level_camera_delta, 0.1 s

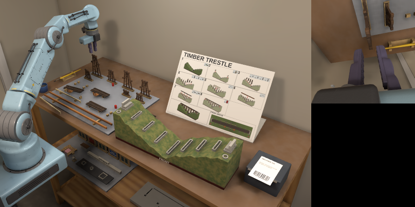R -347 681 1574, 0 100 1, -63 0 -78, 20. Base. Camera 851, -1 55 83, 100 2 0

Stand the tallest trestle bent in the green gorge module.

R500500500501500500500 B500500500
